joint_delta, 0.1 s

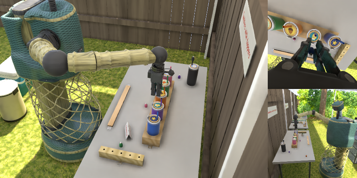R joints 118 43 62 92 110 82 -141, 809 -255 253, 0 1 -100, 7 -100 -1, 18. Torso joints 562. Base. Camera 1065 -1313 1147, -27 73 -63, 94 34 -1

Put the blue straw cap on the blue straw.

R492510495442494511437492
